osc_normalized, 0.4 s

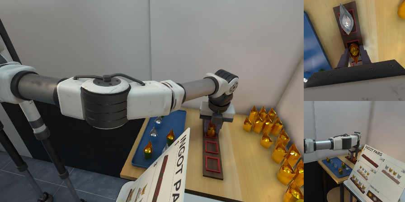R 864 246 785, 1 16 -99, 100 -2 0, 32. Base. Camera 754 -297 1233, -20 83 -53, 98 22 -2

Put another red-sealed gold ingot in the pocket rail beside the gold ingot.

[0.000, 0.000, 0.012, 0.000, 0.000, 0.000, 0.32, 0.000, 0.000, 0.000]
